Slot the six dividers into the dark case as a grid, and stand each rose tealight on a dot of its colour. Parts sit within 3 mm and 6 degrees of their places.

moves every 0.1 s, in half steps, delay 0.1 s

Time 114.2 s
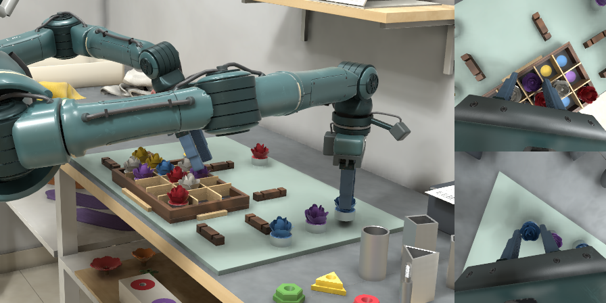C517 R556617564500600499477499403039e503561510 L493613604539592492478501402052e415561659

R406458533e494454464 L551460575500446504500
R395470535 L552478580500440504500
R392480536 L552492577501438503500
R391486538 L550498576501438503500
R391488538 L548500575499438502500e534494467
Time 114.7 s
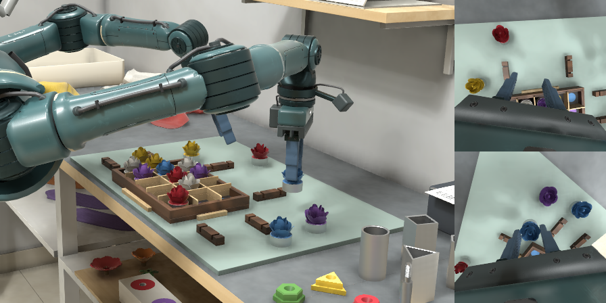C517 R531609572501600500477500403039e502551503 L505606623535593511527501404052e419556654

R390488539 L547502577499440502500e537496461
R400490536500500500500 L550500576499442502500
R415492529 L552504577499444502500
R438494521 L548512573499452502500
R468496511 L538528557499466502500
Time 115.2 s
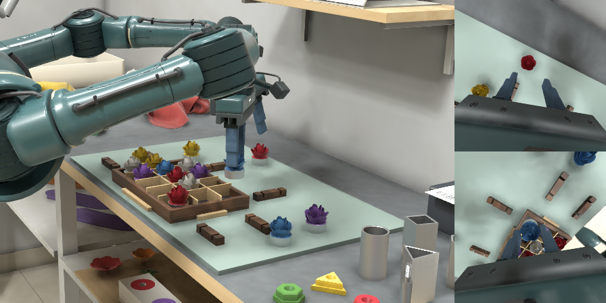C517 R506606581501600500476500403039e500546505 L518606643523594525572501431052e430557643

L526534539500480500500
L513524517
hold
hold
hold
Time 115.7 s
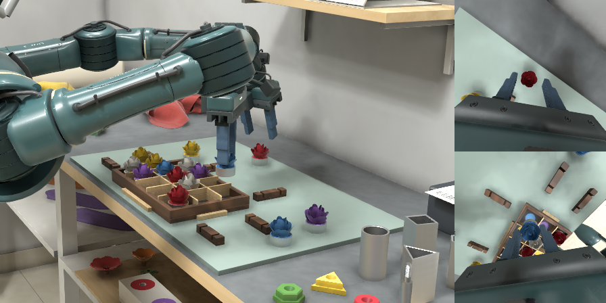C517 R503606582501600500476500403039e500546506 L522611649519594528580501440052e437562635

R502522501 L502522501
R500544500 L500542500
R500556500 L501550498
R500550500e505516503 L501536498
R500540500e503510502 L500518500
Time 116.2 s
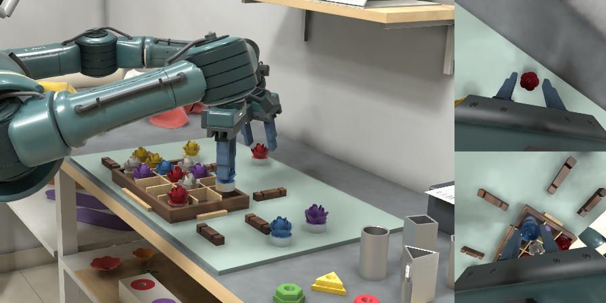C517 R503614582501600500477500403039e501549507 L523619649519594528580501440052e436565636

R500528500
R500516500 L500500500
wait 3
R500500500
hold
L500500500
hold
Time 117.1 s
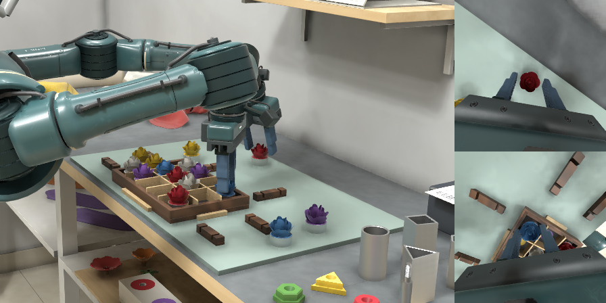C517 R503619581501600500477500403039e502551507 L522620649519594528580501440052e437567636

R500500500500500500513 L500500500500500500484
hold
hold
hold
R500498500 L500498500
R510478494 L495486497500498500500
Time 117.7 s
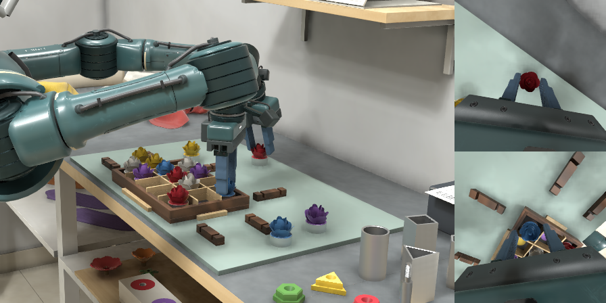C517 R503619581501600500477500403052e502551507 L522620649519594528580501440039e437567636

R522452487 L485466494500494500500
R549446469 L463454480500488500500
R574464451 L439452466500484500500
R591486438 L421460457500480500500
R594502435 L412470452499476502500e455462545
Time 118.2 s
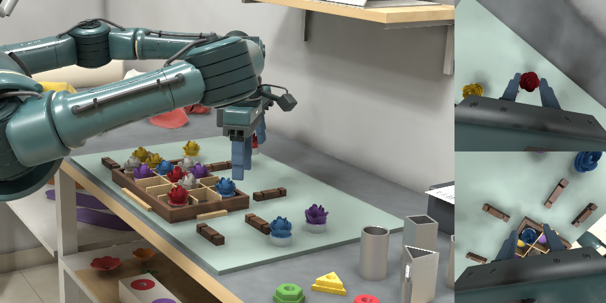C517 R513610576501600500477500403052e501549501 L516612645518594530584501446039e431561642

R596512436 L409480450499474502500e461466535
R596514436 L407484449499474502500e461470530
R586512442 L404488450499476502500
R573510452 L407490449499476502500
R545506471 L417490455499480502500
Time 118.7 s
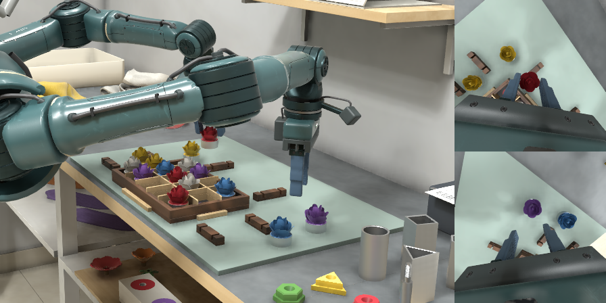C517 R537612559500600500477500403052e503553493 L492606633512594533594501465039e420553652

L432492462499486502500
R503500499 L456496476499492502500
hold
hold
L501500498
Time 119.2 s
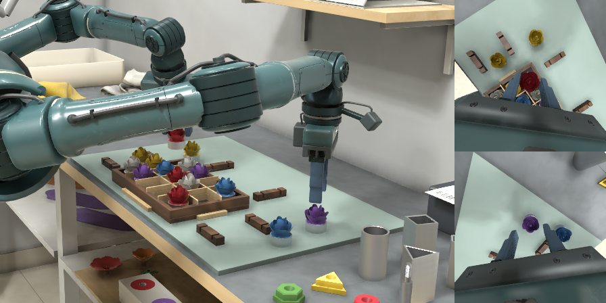C517 R543613556501600499477500403052e503555492 L478604625508594534597501475039e416551655

hold
hold
R500522500 L500522500
R499542497e501510498 L500544500e505514503
R499546497 L500556500e506518501
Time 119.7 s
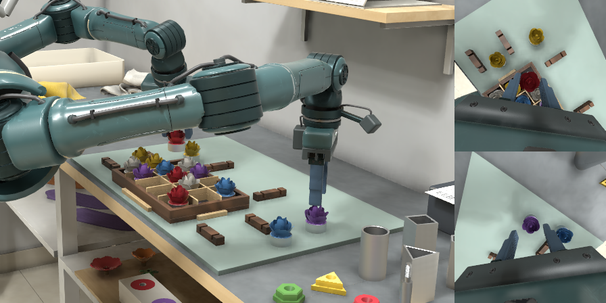C517 R543617555501600499477499403052e503556492 L478609625507594534597501475039e417553655

R500532500 L500550500
R500518500 L500540500
L500528500
R500500500 L500514500
hold
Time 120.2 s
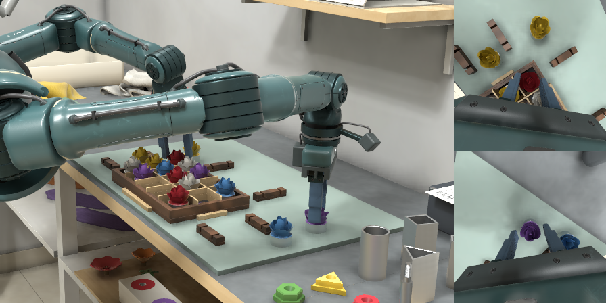C517 R543622555501600499477500403052e503557492 L478617625508594534597501475039e418556656

hold
R500500500500500500484 L500502500500500500513
hold
hold
hold
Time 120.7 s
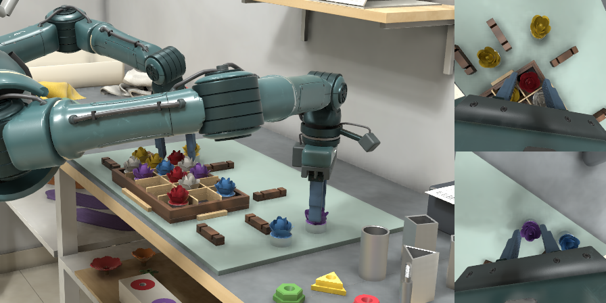C517 R543622555501600499477500403039e503557492 L478618625507594534597501475052e418557656

R499486502 L502496513497500501500
R496460502 L507490532489500503500
R478436510 L512484554481500505500
R451422520 L514484566475500506500
R424430529 L515484572471500506500
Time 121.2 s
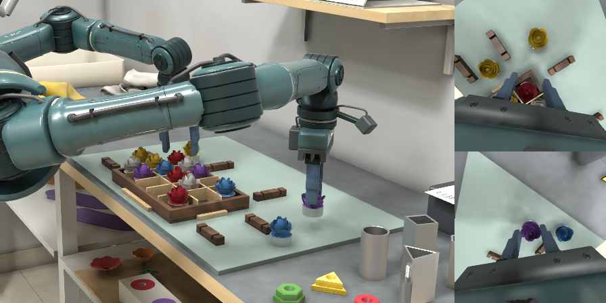C517 R538611557501600499477500403039e502553491 L480615634504597523597502475052e413558660

R405450539 L516486575470500508500
R396474543e490470508 L516486570473500507500
R392488545 L514488559478500506500
R390496544 L508492542487500502500
R387502545 L504496521
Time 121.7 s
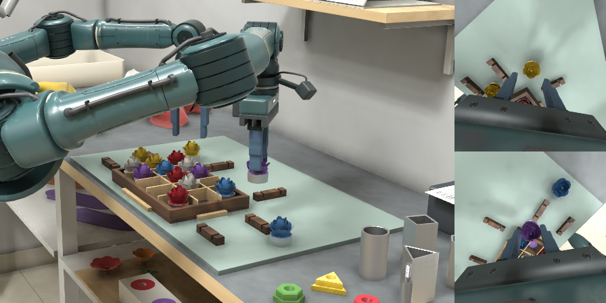C517 R512603568501600499476500403039e500545494 L484612650499600501597501475052e410561662

R398508542 L501500505500500500500
R414516535
R442516524
R472510511
hold
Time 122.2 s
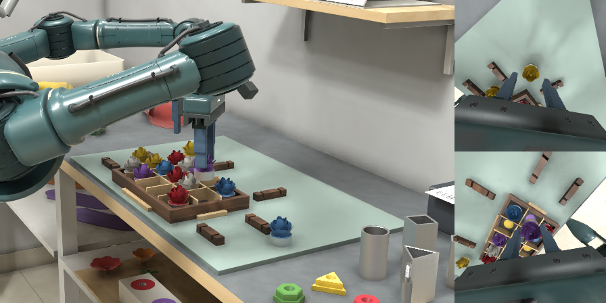C517 R493606575501600500477500403039e500544500 L484612651499600501597501475052e410562662

hold
hold
hold
R501522498e502502501 L501520498
R501542498 L503542499
R500554500 L502548501499500502500
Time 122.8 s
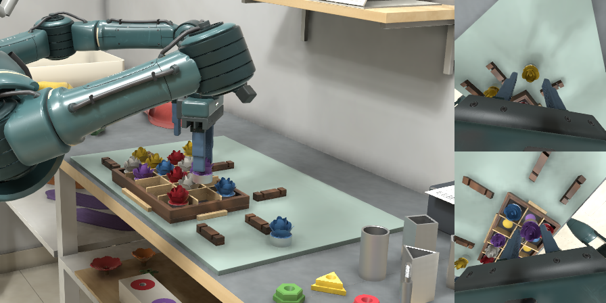C517 R493609575501600500476500403039e500544501 L484615651499600501597501475052e410562662

R500550500 L502534501
R500540500 L500518500
R500528500
R500516500 L500500500
hold
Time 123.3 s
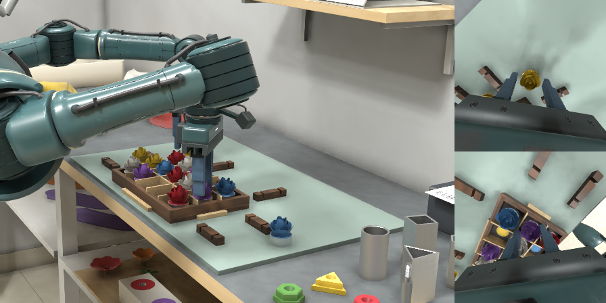C517 R493619575500600500477500403039e502549502 L484621651498600500597502475052e410566663

hold
R500500500500502500513 L500500500500500500484
hold
hold
hold
hold
